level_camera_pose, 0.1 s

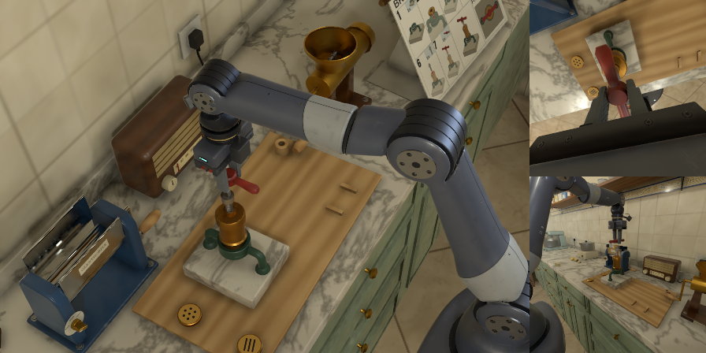R -115 1003 835, 1 100 0, 55 0 84, 28. Base. Camera 1296, -4 77 64, 100 5 0
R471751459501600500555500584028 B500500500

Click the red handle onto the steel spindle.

R470753457500600499551501586000
